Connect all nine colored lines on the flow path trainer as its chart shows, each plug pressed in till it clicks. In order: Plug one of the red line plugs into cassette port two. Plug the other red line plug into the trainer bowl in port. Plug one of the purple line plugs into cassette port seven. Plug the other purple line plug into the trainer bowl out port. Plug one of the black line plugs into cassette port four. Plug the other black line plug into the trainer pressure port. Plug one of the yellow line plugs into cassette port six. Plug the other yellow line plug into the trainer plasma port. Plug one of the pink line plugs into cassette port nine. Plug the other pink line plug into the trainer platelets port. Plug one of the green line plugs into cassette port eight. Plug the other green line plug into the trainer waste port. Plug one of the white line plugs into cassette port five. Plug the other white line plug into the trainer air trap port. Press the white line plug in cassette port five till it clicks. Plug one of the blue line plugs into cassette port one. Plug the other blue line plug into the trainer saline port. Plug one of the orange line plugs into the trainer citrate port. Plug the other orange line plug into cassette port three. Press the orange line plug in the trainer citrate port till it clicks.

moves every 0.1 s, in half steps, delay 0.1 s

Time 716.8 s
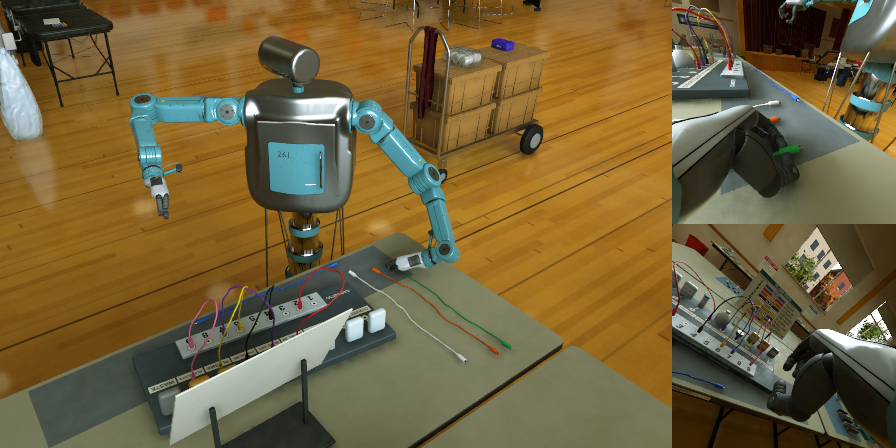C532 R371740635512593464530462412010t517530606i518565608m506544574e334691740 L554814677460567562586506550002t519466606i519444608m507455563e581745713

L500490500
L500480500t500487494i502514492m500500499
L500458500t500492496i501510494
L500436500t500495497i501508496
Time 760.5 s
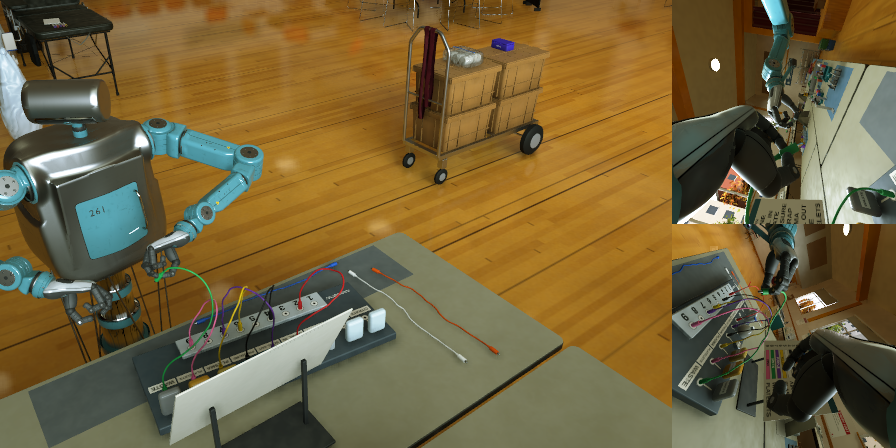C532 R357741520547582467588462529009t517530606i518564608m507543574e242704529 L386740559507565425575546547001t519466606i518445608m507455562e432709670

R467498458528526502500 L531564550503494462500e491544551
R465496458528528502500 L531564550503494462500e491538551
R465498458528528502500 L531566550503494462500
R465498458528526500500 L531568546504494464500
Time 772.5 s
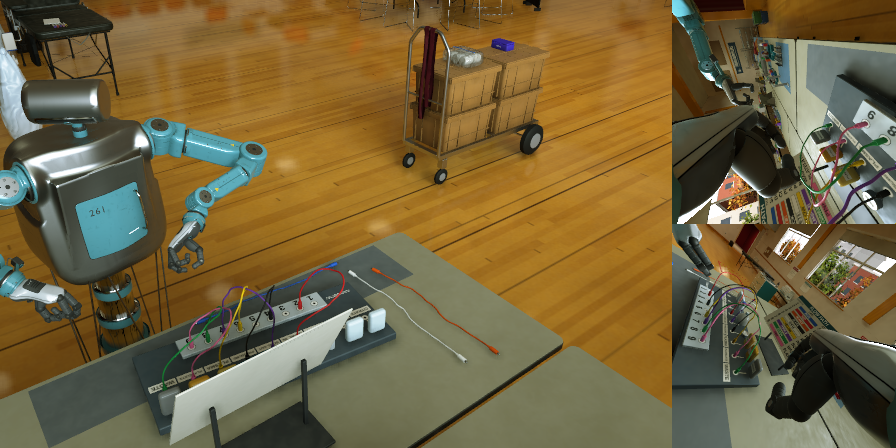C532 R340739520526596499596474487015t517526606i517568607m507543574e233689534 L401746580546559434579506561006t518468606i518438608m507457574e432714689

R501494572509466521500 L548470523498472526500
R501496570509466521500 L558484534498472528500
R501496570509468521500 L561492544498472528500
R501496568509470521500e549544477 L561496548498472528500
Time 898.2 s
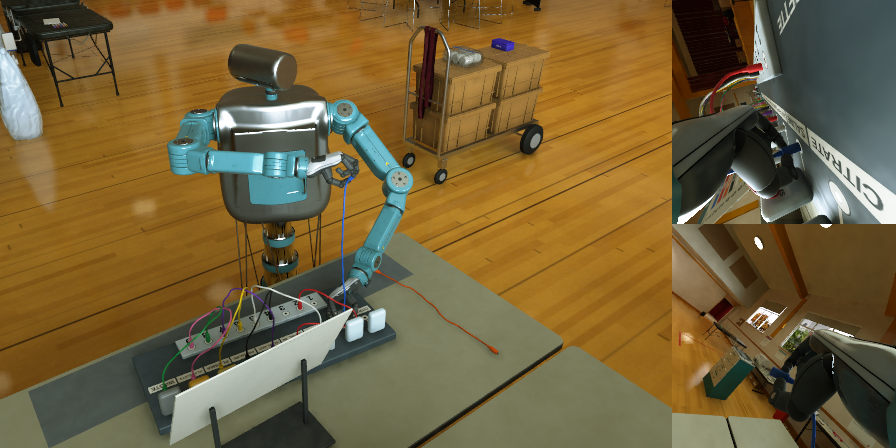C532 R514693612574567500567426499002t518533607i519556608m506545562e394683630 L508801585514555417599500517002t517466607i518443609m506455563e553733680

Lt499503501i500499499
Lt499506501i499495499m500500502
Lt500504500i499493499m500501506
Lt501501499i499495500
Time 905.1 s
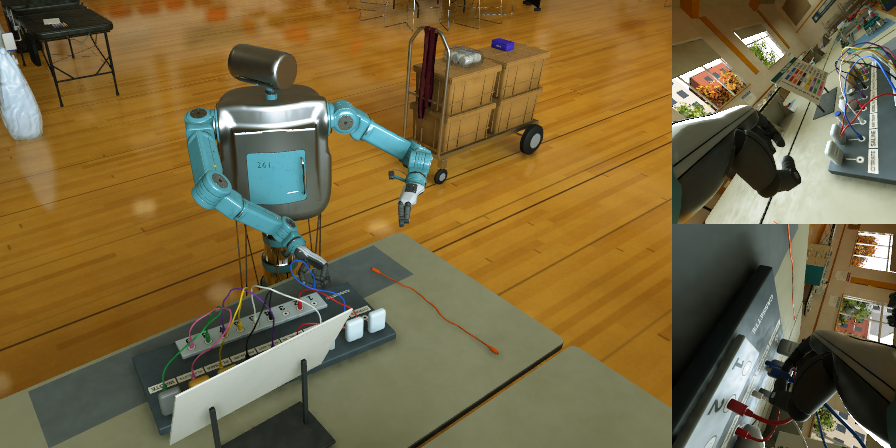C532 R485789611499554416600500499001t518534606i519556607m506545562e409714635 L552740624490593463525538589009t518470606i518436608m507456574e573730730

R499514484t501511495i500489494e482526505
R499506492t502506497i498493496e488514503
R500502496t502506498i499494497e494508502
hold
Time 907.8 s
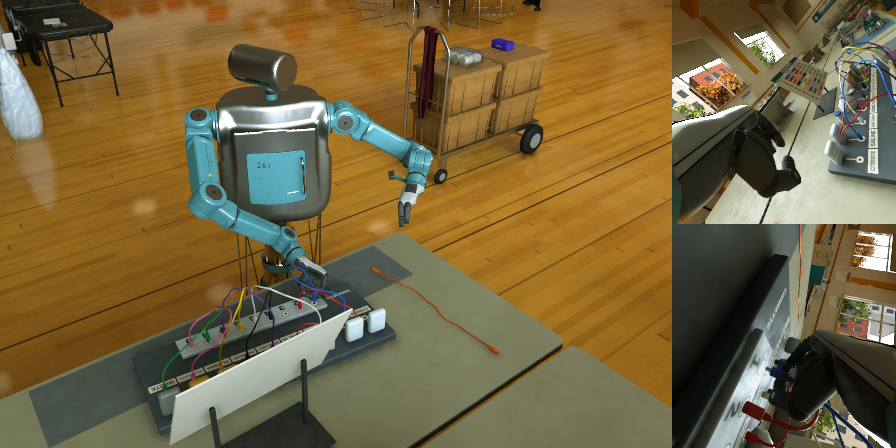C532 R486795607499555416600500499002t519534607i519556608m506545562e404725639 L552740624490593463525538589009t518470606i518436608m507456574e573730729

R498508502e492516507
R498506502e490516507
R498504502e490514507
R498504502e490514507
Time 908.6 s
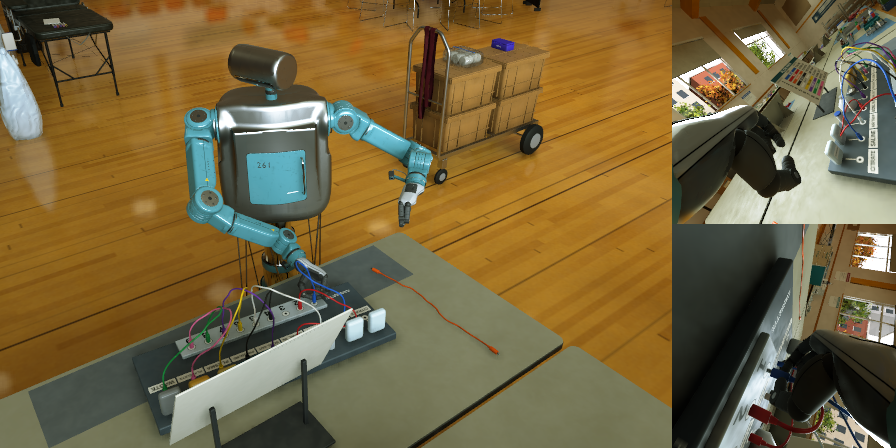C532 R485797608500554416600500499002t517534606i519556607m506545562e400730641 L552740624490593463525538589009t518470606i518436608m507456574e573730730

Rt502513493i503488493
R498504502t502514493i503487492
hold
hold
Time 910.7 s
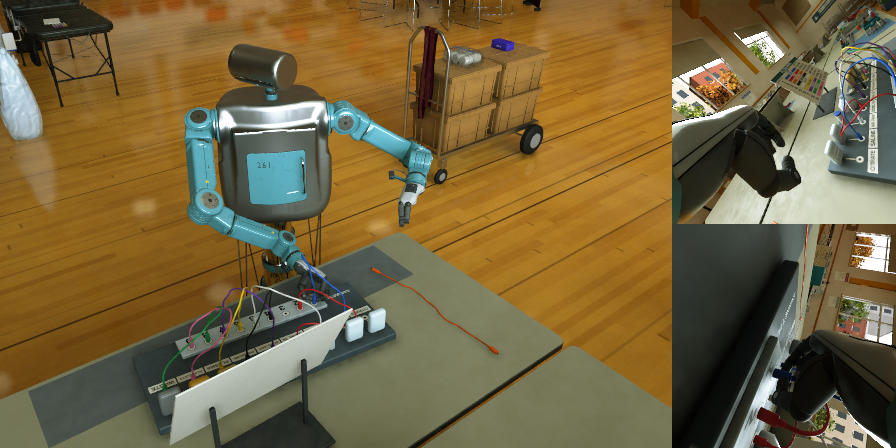C532 R485799608500554416600499499000t516536605i519557608m506545562e400733642 L553740625490593463525538589009t518470606i518436608m507456574e573730730

hold
hold
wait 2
R494506502
R498500502t503514492i503485490
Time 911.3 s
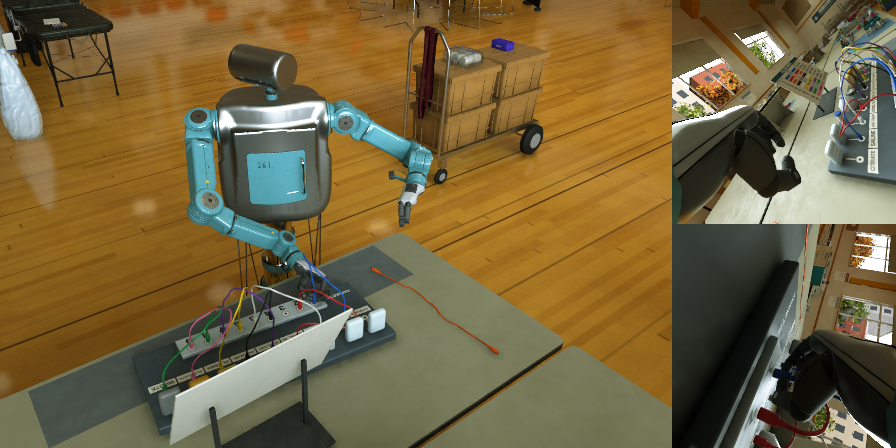C532 R485799608500554416600499499000t516536605i519557608m506545562e400733642 L553740625490593463525538589009t518470606i518436608m507456574e573730730

R498498500t501505497i501494497
Rt499500500i499500500
Rt500499500i500501500
Rt499498500i500501500
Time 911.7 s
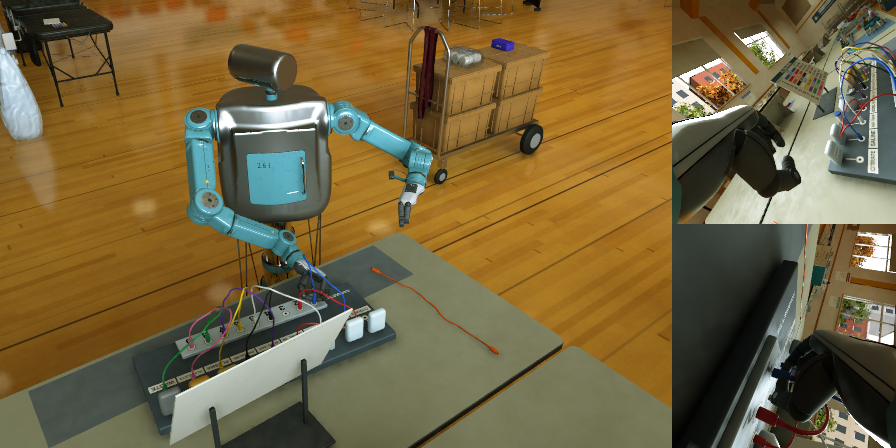C532 R485799608500555416600500499001t516535606i518558608m506545562e400732642 L552740624490593463525538589009t518470606i518436608m507456574e573730730

Rt500497500i500501499
Rt500495501i500505499m500500502
Rt501496500i500506499m500499506
Rt501499500i499504500m500498507
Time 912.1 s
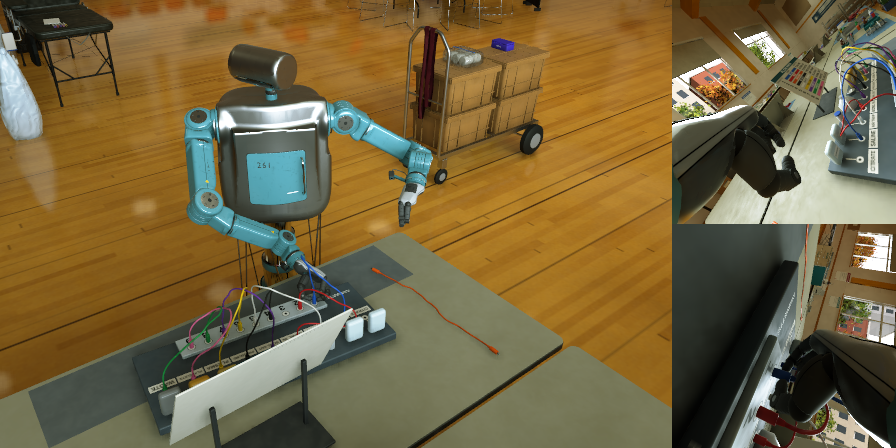C532 R485799608499555416600500499007t516531606i518561608m506545563e400732642 L552740624490593463525538589009t518470606i518436608m507456574e573730730

Rt501500500i499501500m500499507
R500500502i500499500m500500506
R500498506t501500500m500501504
R501496512m500501503
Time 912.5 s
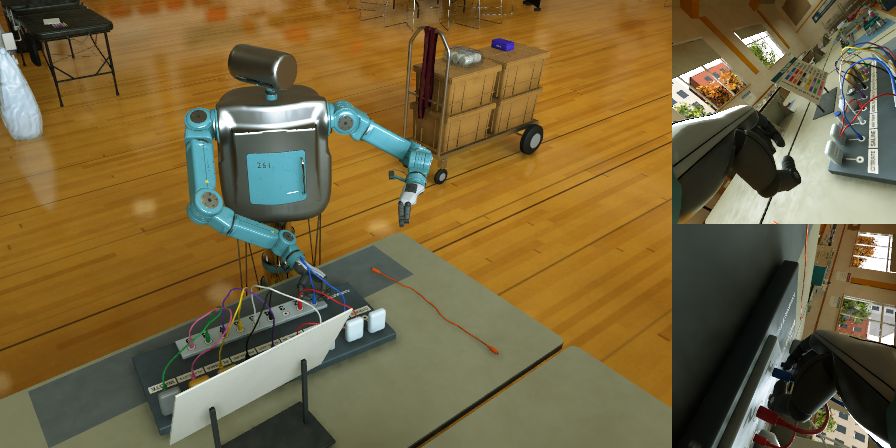C532 R485799608499554416600500499009t517530606i518565608m506543572e400732642 L552740625490593463525538589009t518470606i518436608m507456574e573730730

R502488526
R501478538
R501462546e497486492
R501444548e499478486
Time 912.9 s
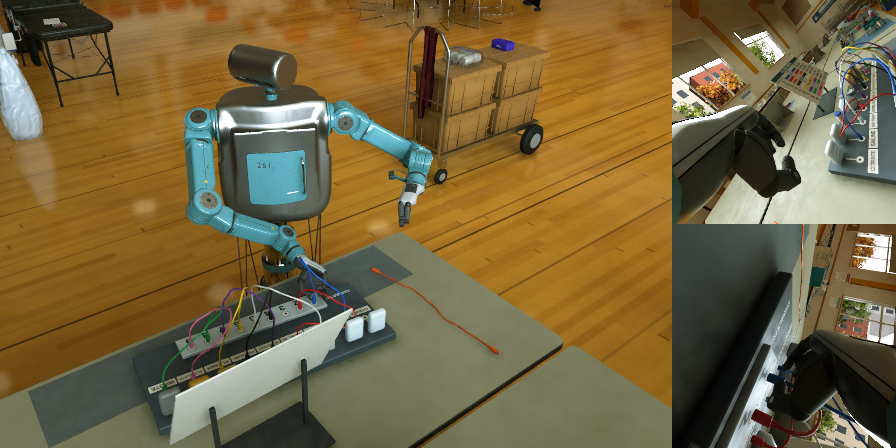C532 R485797613500555416600500499009t518530606i518564608m506544574e399732642 L552740624490593463525538589009t518470606i518436608m507456574e573730730

R503426544e499470482
R502414536e499464480
R502406528e501458480
R502408524e503458482
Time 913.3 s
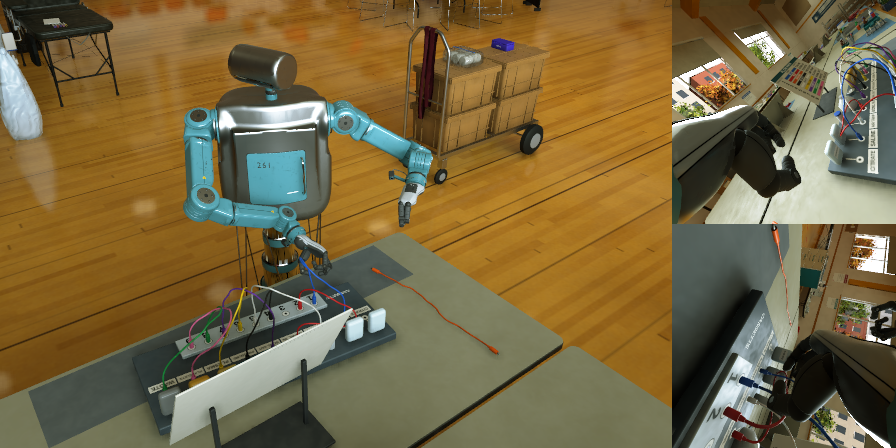C532 R485782623500555416600500500009t518530606i518564608m506544574e399726638 L552740624490593463525538589009t518470606i518436608m507456574e573730730

R501428516
R501454510
R500478504
hold
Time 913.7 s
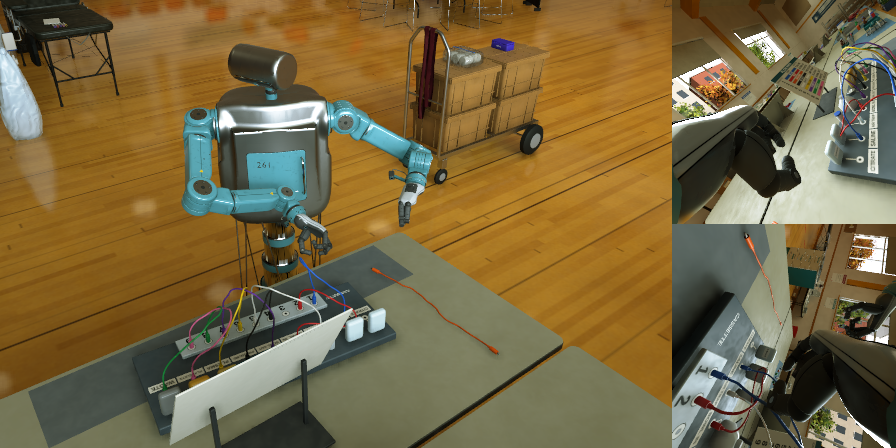C532 R485767626500555416600500499009t518530606i518564608m506544574e399719635 L552740625490593463525538589009t518470606i518436608m507456574e573730730

hold
hold
R500488500 L499506508502502500500
R500472500 L495514518504504500500
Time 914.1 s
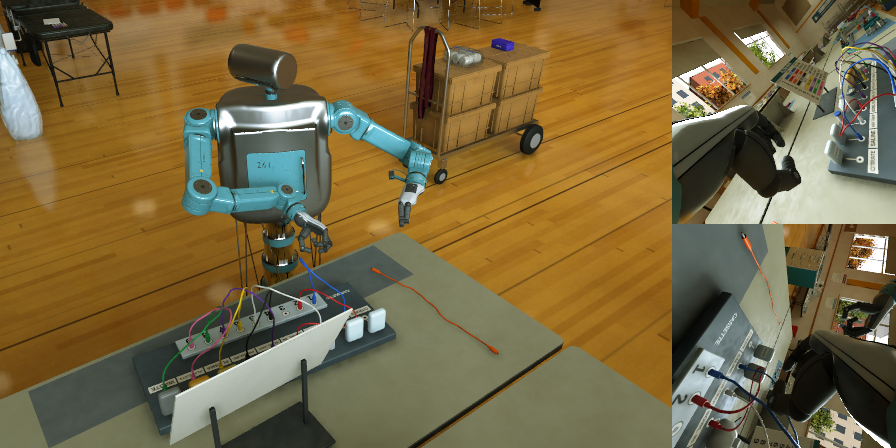C532 R485766627499555416600500499009t518530606i518564608m506544574e399719635 L552740625490593463525538589009t518470606i518436608m507456574e573730730

R500446500 L490526533508508499500
R500426498500502500500e501456486 L487534543512514499500
R491414493504504496500e491452485 L486540553518520499500
R479414487507508491500e473454484 L484544557524526496500t500503500i500497500
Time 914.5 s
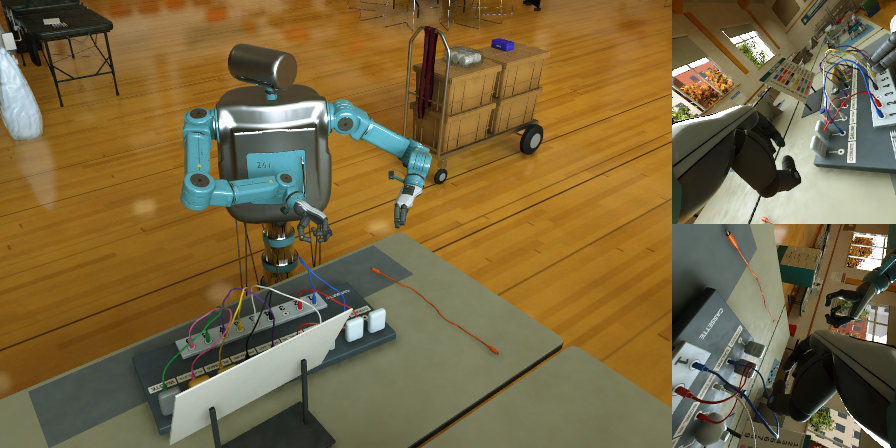C532 R485753626499555416600500499009t518530606i518564608m506544574e399713633 L550746632488595471532532589009t518470606i518436608m507456574e572730734

R456432473513512485500e445468490 L482546557526530496500t499504500i499496500
R435454460517516481500 L482546557526530496500
R416478450519520479500 L482546557528530496500i500499500
R406492442521520479500 L482546557528530496500
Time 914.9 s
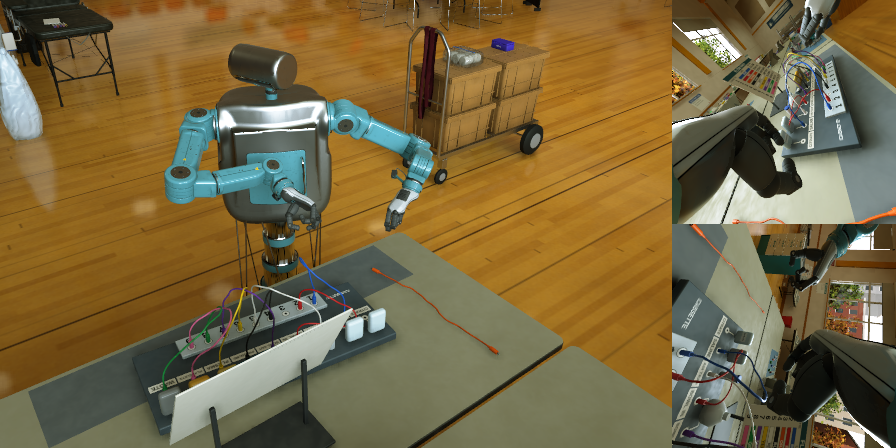C532 R474741620498563423599489489009t518530606i518564608m506544574e387706631 L546756645487599491551515585015t517473606i517432608m507456574e573727738

R402496439521520479500e378500526 L482548557526528498500
R400496439518520477500e378492536 L482554557524526498500
R398496443518520477500e383490546 L485566551518520499500
R394498447519518479500e388488556 L489578541512514497500
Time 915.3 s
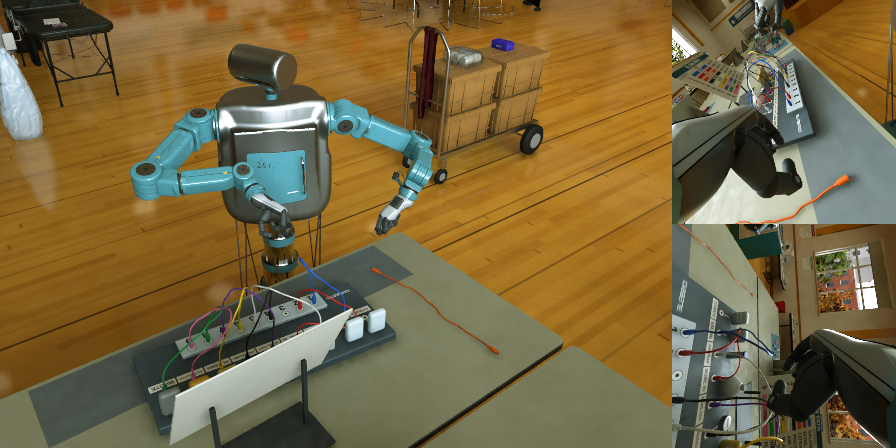C532 R454740608499574433593476472009t518530606i518564608m506544574e362706636 L542767658489599511567500574015t517474606i517432608m507456574e574724739

R393498455519518481500e396482561 L492592527
R389496463519518479500 L495602512502502500500
R388496476519518479500 L498604504
R385498484519520479500 L500594502
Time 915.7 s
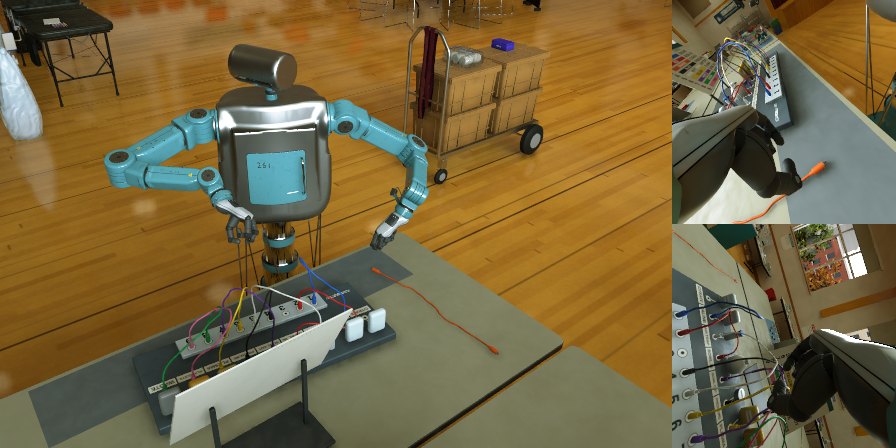C532 R431740599503583444584467456009t518530606i518564608m506544574e340703649 L541787663489598515570497571015t517474606i517432608m507456574e571730741

R383498490521520479500 L500574502
R383498492521520479500 L500552500
R383496492521520479500 L500530498
R383498492520520477500 L500514500
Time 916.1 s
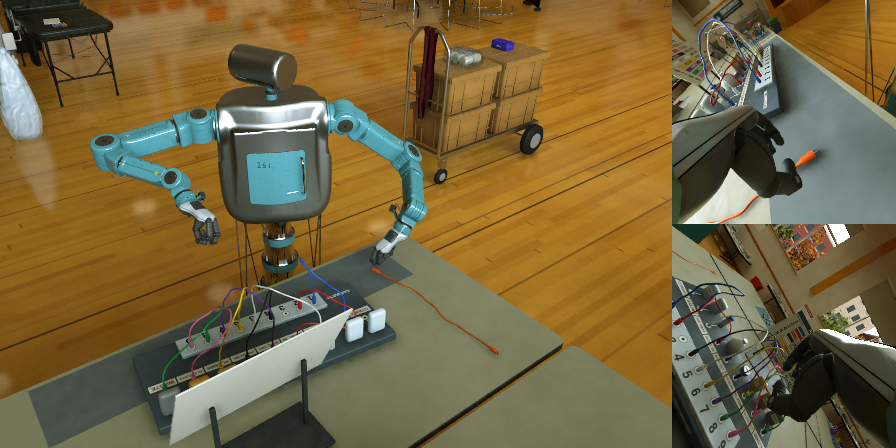C532 R407739598510589456571462440009t518530606i518564608m506544574e324698668 L541801664489598515570497571015t517474606i517432608m507456574e566737740

R389498492519518479500 L500504500
R399498491517518481500 L500502500
R423498493515514485500
R446500496511510489500
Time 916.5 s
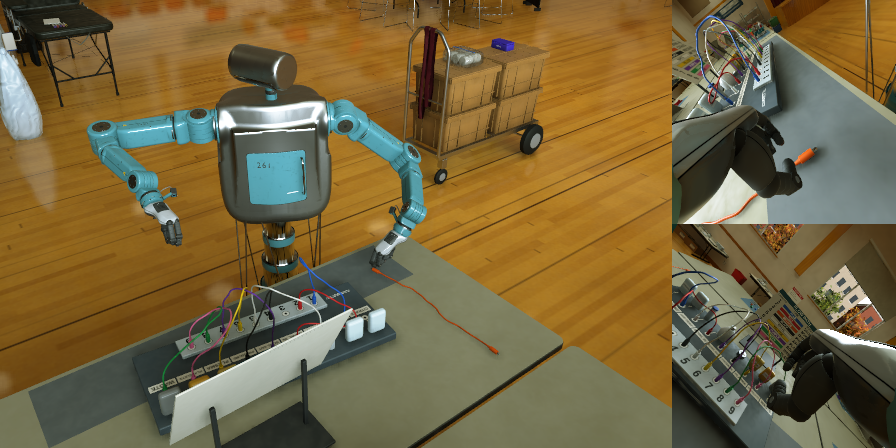C532 R385739596518592466556462427009t518530606i518564608m506544574e317693684 L541802663490598515570497571015t517474606i517432608m507456574e565738740

R472500498506504494500
R492500499502502498500
hold
R502500500
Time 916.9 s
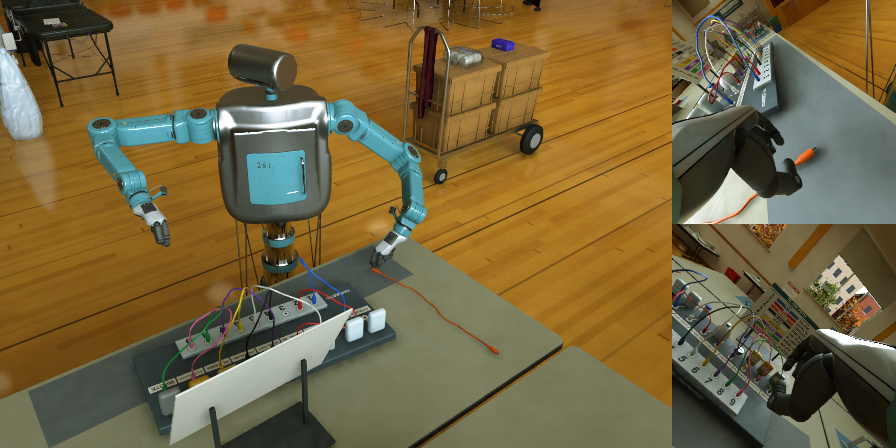C532 R379739596521593469552462424009t518530606i518564608m506544574e315692687 L541802663490598515570497571015t517474606i517432608m507456574e565738740

L500502500
L496510504500498500500
L490522507500496500500
L487534511500494500500
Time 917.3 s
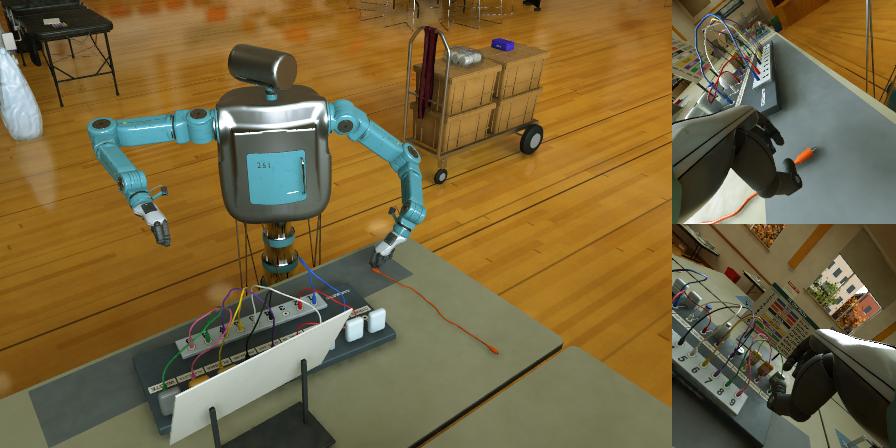C532 R380739596521593469552462423009t518530606i518564608m506544574e316692687 L541803664489598515569497572015t517474606i517432608m507456574e565738740

L487542513500494500500
L491540509
L496532502
L498524500
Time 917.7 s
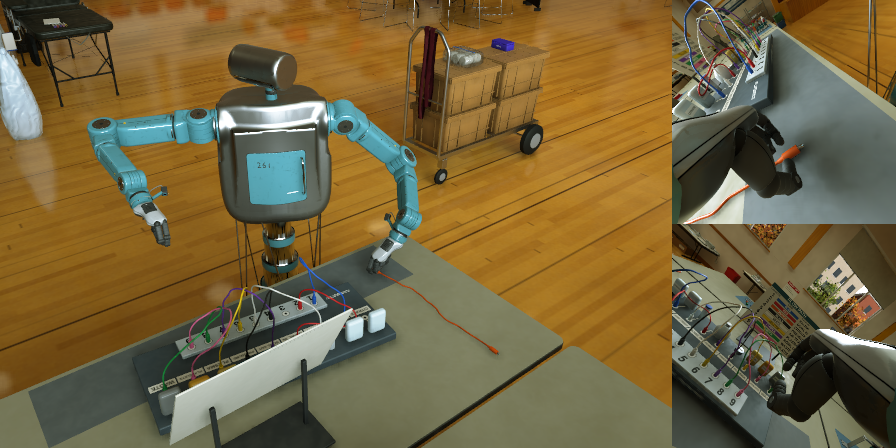C532 R380739596521593469552462423009t518530606i518564608m506544574e316692687 L538811666489598515567497574015t517474606i517432608m507456574e562742742

L500516500
L500508500
hold
hold
Lt501498500i500502500
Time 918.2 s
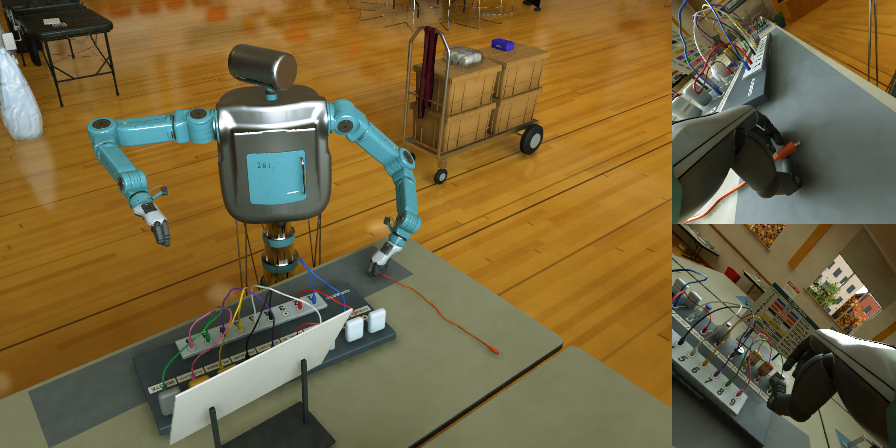C532 R380739596521593469552462423009t518530606i518564608m506544574e316692687 L538814666489598514567497574015t517474606i517433607m507456574e561743741

Lt501495500i501505500
Li500505500
Li500504500
Lt500498500i500504500
Li501504501
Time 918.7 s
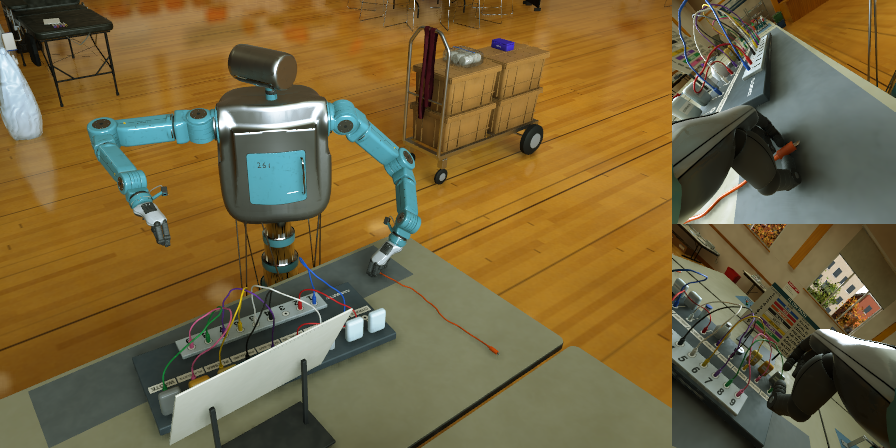C532 R380739596521593469552462423009t518530606i518564608m506544574e316692687 L538814666489598515567497574007t518469606i518438607m507456574e561743741

Lt500498500i501504501
Lt500497500i500504500
Li500502500
Lt500499499i500501499
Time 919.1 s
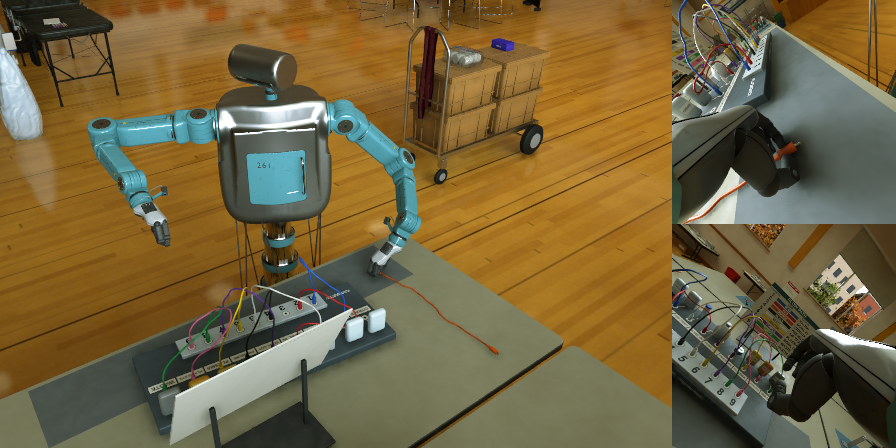C532 R380739596521593469552462423009t518530606i518564608m506544574e316692687 L538814666489598514567497574003t518467606i519442608m507456574e561743741

Lt500498498i500503498m500500497
Lt501496497i501505497
Lm500500497
L500500500506498506500t500496498i501505498m500500497
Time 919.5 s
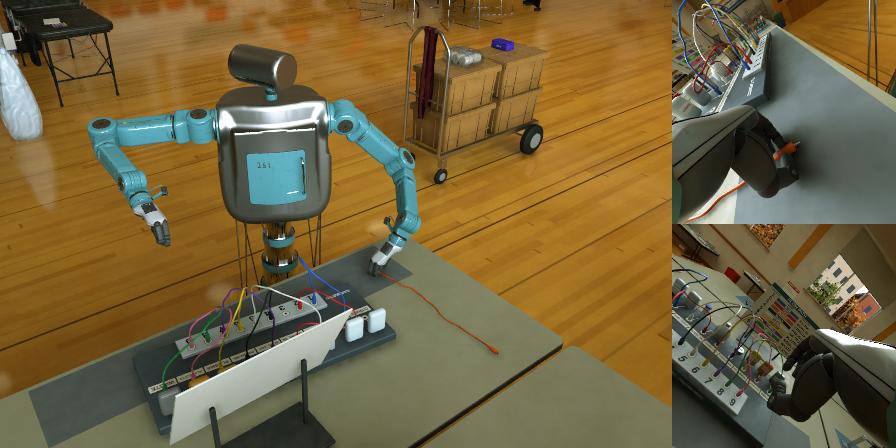C532 R380739596521593469552462423009t518530606i518564608m506544574e316692687 L538814666489598515567497574002t518466605i519442607m507456572e561743741

L500500500513498513500t500496499m500500497
L502502498519500521500m500500497
L502502498524500526500i501505498m500500497
L502502500526498530500
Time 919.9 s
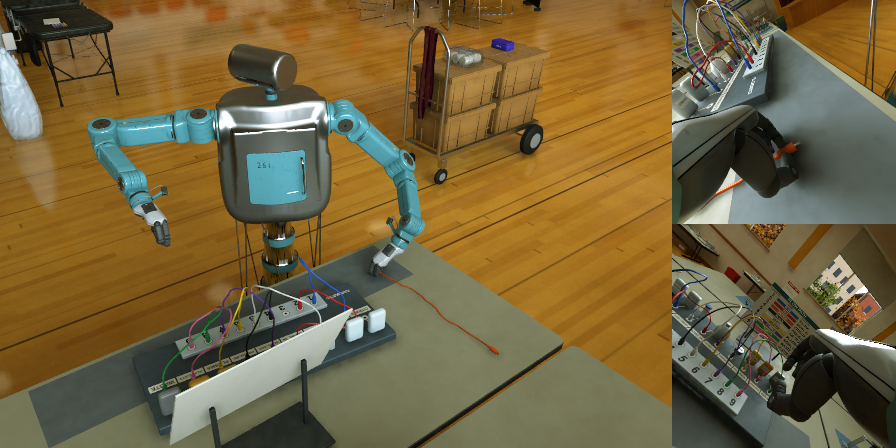C532 R380739596521593469552462423009t518530606i518564608m506544574e316692687 L538814666481596522567496574001t518466606i519443607m507456568e561744738

L500504500528498530500m500500497
L500504500528498530500
L500504500528498530500
L500504500528500528500m500499498
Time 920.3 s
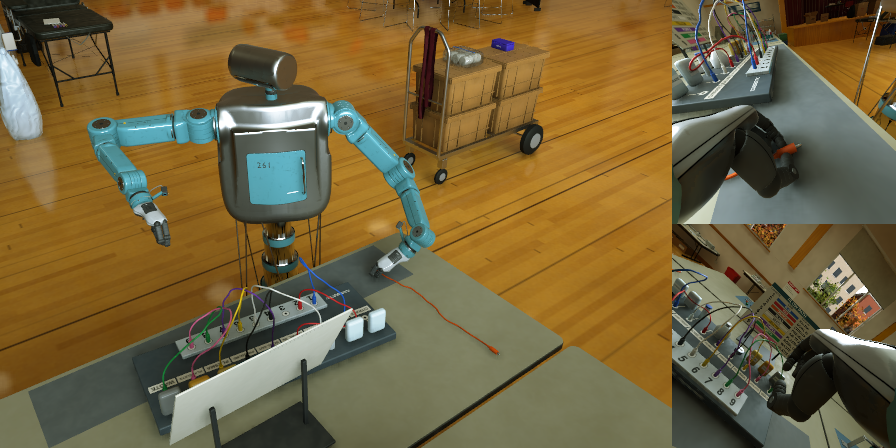C532 R380739596521593469552462423009t518530606i518564608m506544574e316692687 L537814667460583539567497574001t518466606i519443607m507456565e559747727

L498504500526500526500
L498502500517500517500
hold
Lt500495498i500506498
